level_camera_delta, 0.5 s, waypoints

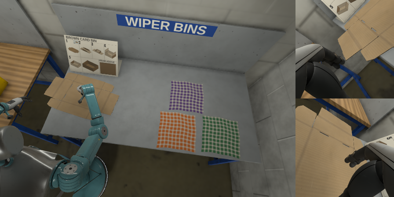R -428 1076 550, -1 100 0, -74 0 67, 96, tips 15 -12 123, 21 106 124, 4 106 125. L -803 1041 423, 0 100 0, -21 0 -98, 96, tips 15 12 123, 21 -106 124, 4 -106 125. Base. Camera 1978, 4 90 44, 100 -5 0

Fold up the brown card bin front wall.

R489519513500496500500t500500500i500500500 L500500500 B500500500
